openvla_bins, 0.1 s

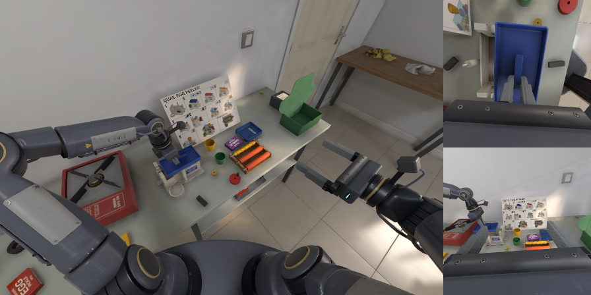R 243 20 443, -61 -52 60, 79 -47 40, 110. L -191 52 703, 13 56 82, 59 62 -52, 11. Base. Camera 1552, 0 -64 -77

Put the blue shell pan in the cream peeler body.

128 128 128 128 128 128 255 119 123 138 129 130 127 17 128 128 128
